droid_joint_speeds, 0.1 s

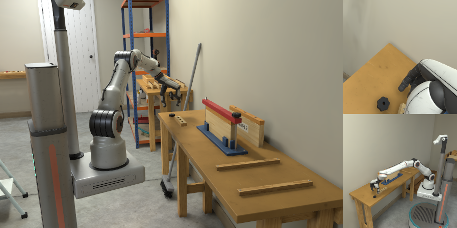R joints -50 42 61 -58 76 55, 631 499 92, -1 -1 -100, 97 -25 0, 41, tips 21 24 177, 21 110 178, 9 62 105, -14 57 94, -30 55 85. Torso joints 383. Base. Camera -255 -1187 511, 45 86 -25, 88 -47 -2

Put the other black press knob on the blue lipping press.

[-0.02, 0.23, -0.12, -0.06, -0.08, 0.27, 0.70, 0.000, 0.000, 0.000, 0.000, 0.000, 0.000, 0.000, 0.000, 0.000, 0.000, 0.000, 0.000, 0.000, 0.000, 0.000, 0.000, 0.000, 0.000, 0.00]
